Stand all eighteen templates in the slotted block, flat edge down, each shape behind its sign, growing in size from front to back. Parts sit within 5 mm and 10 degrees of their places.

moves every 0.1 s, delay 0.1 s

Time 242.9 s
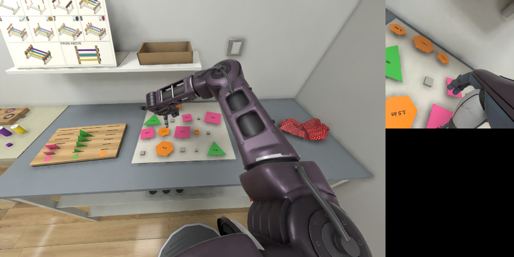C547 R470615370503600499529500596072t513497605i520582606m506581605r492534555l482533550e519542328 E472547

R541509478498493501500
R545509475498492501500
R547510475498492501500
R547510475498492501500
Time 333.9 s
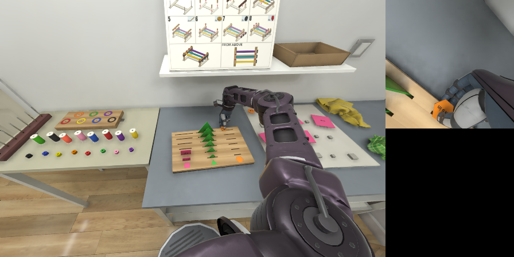C547 R541634376506578438493563578015t513526604i520553606m505553605r492534555l482533550e558562324 E472547

hold
R500500499
R500501499500499500500
R500501498
R500501497
hold
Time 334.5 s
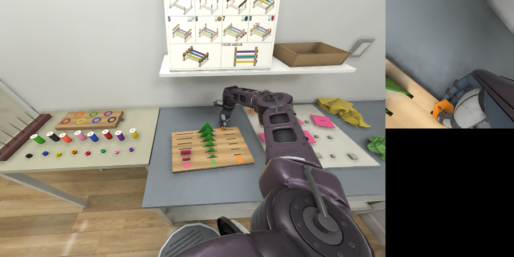C547 R541634376506578438492563577016t513525605i520553606m505553605r492534555l482533550e558562324 E472547

Rt500501500
hold
hold
R499500500498500499500i500494500m500495500
R499500502497500499500
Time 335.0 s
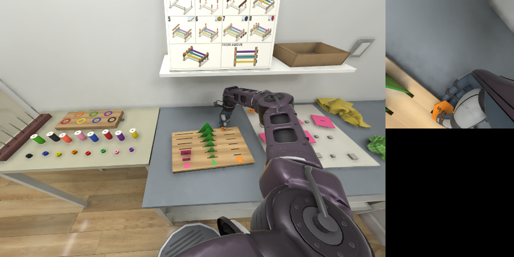C547 R541635375506578438492563577017t513524605i520553606m505553605r492534555l482533550e558562324 E472547

R499500502i500493500m500495500
R499499501t500506499i500498499m500499499
R500497500t501510497i499498498m500499498r500500499l500500499
R500497501501500500500r500500498l501500498
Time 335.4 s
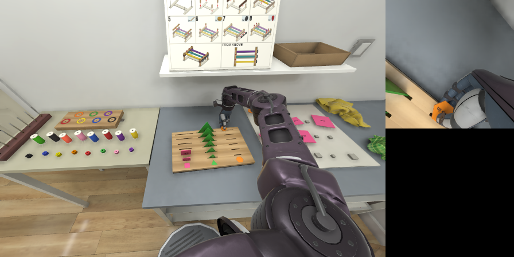C547 R541635376507576435492565576011t513524605i520547606m505548605r492534555l482533550e555564325 E472547

R499496500t501508498i499496499m500498499r500500497
R499496500502500500500t500505499l501500498
R500496499i500496499r500500498l500500498
R500497499502500501500t500505499m500498500r500501498
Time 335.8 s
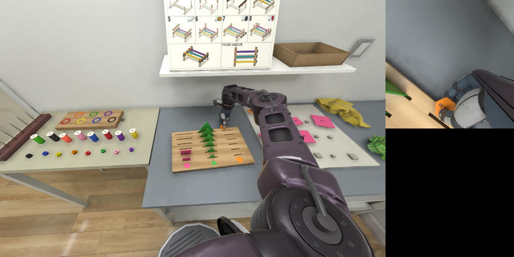C547 R541633377507577436492564576003t513531603i519546605m505547604r492534553l483533548e555563325 E472547

R500498498t500506499i500497499l500500498
Rt500507498i499497499m500498499r500501498
Rt500509497i499495498m500496498r500500498l500501498
Ri499494498r500500498
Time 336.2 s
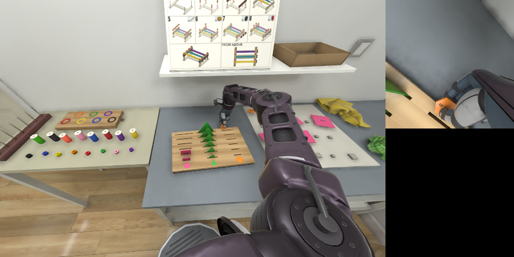C547 R541633377506578437492563577001t513532603i520545604m505546604r492534551l482533546e557562325 E472547

Rm499496498r499501498
R500498499t501509497i499495498l500501499
R500496499l500501499
R500492497r500501499l500501499
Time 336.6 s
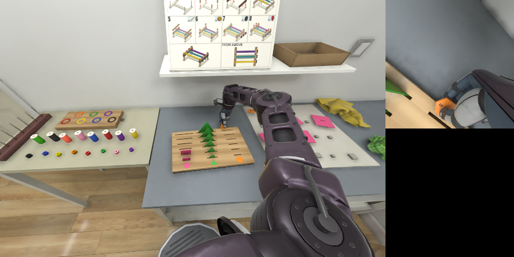C547 R541632377506578437492563577000t513532603i520544604m505545603r491535548l482534544e557562325 E472547

R499487495
R499487495
R499492496
R500497498
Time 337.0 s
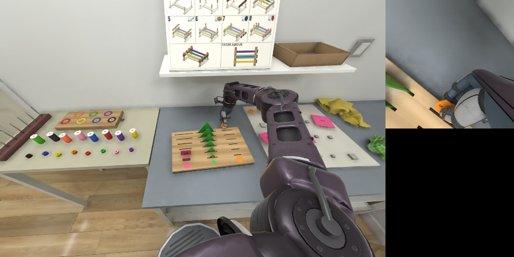C547 R541629376506578437492563577000t512532603i520543604m505545603r491536547l482535543e560559324 E472547

hold
hold
R501496493501501500500t500508498i500499500
R503492486503501500500t500506498i500500501m500497499
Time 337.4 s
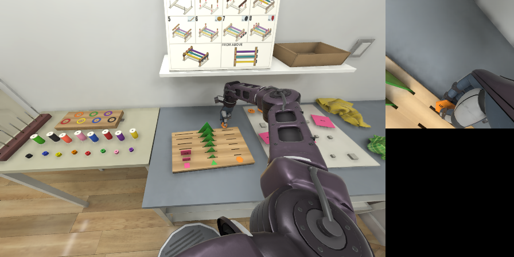C547 R541628375506578437492563577000t512532603i520543604m505545603r491536547l482535543e560559324 E472547

R506488475505502501500t500504499m500498500
R508486465507502501500t500503499i499498499m500499500
R510488456508503502500i499496498m500498500
R511491450509503502500r500500501l500499501
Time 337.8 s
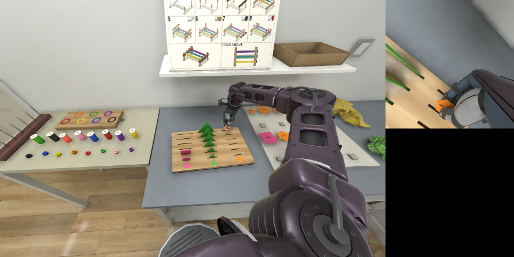C547 R544624365504583444494556582000t512532604i520545605m505545604r491536547l482535543e574555317 E472547

R511498447510503502500t500503499i500498499
R511503447510503502500i500499500r500499502l501499502
R510509453509503501500t500503499m500499499
R508512461507502501500
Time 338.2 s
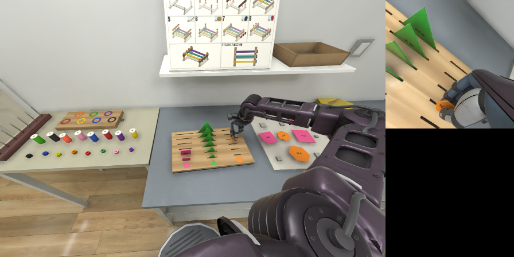C547 R549624346499590456496544590000t512532604i520544605m505545604r492535549l482534545e593556298 E472547

R505512471505501501500r500500501
R503509480503501501500t500502500
R501505490m500499500e504505489
Rl500500501
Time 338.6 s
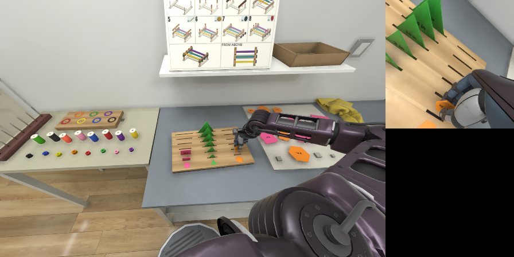C547 R551628335498593463498537593001t512531604i520544605m505545604r492535550l482534545e600558287 E472547

Rt500503499
hold
hold
hold
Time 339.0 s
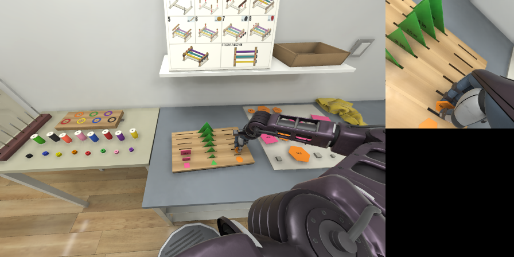C547 R551629335498593462498538593000t512532604i520544605m505545604r492535550l482534546e600559286 E472547

hold
R499500501
hold
hold
hold
